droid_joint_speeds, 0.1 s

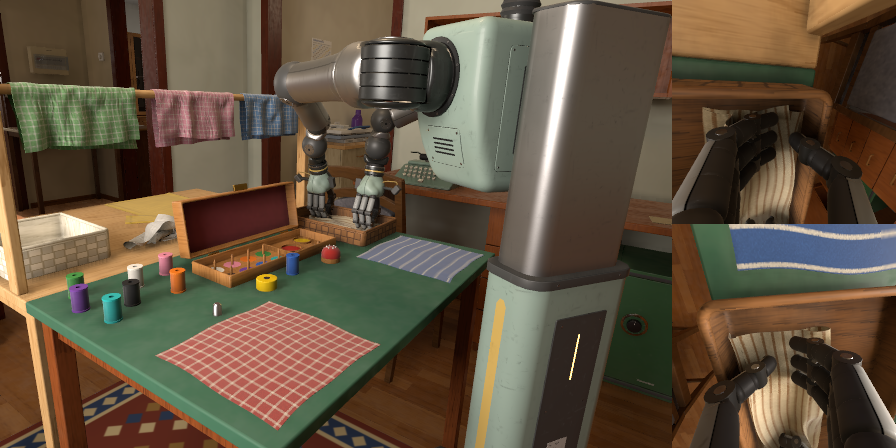R joints 97 5 -120 78 -56 18 43, 549 13 26, -7 12 -99, -53 83 14, 15, tips 0 -18 145, 23 15 146, 0 15 146, -23 15 147. L joints 90 14 -116 56 -50 17 -98, 707 85 27, 16 -26 -95, 51 -81 30, 12, tips 0 15 144, 23 -15 147, 0 -15 147, -23 -16 146. Torso joints 711. Base. Camera -609 633 389, 88 -39 -27, -40 -92 4

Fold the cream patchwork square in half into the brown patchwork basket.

[0.02, 0.00, 0.01, 0.00, -0.01, 0.02, 0.00, 0.85, 0.000, 0.000, 0.000, 0.000, 0.000, 0.000, 0.000, 0.000, 0.000, 0.000, 0.000, 0.000, 0.04, 0.05, 0.02, 0.09, -0.03, -0.02, 0.02, 0.86, 0.000, 0.017, -0.001, 0.000, 0.000, 0.000, 0.000, 0.000, 0.000, 0.000, 0.000, 0.000, 0.001, 0.000, 0.000, 0.00]
